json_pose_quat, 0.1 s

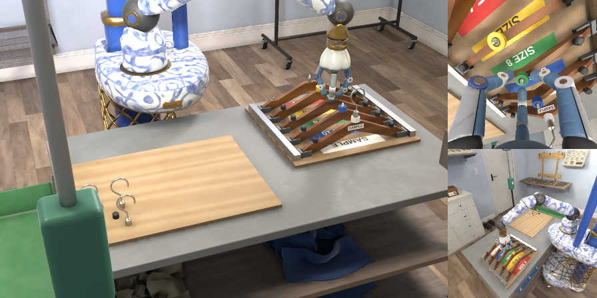R 382 486 111, -2 -2 -100, 86 51 -3, 32, tips 0 -25 147, 21 12 146, -21 12 147. Base. Camera 1873 -360 921, -82 28 -51, 33 94 -2
{"arm": {"position": [0.382, 0.486, 0.111], "rotation": [0.006, -0.496, -0.868, 0.015], "gripper": 0.032, "thumb": [0.000, -0.025, 0.147], "index": [0.021, 0.012, 0.146], "middle": [-0.021, 0.012, 0.147]}, "base": [0.000, 0.000, 0.000]}

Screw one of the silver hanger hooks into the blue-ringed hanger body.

{"arm": {"position": [0.385, 0.476, 0.134], "rotation": [0.006, -0.493, -0.870, 0.015], "gripper": 0.046, "thumb": [0.000, -0.032, 0.147], "index": [0.027, 0.016, 0.146], "middle": [-0.027, 0.015, 0.147]}}
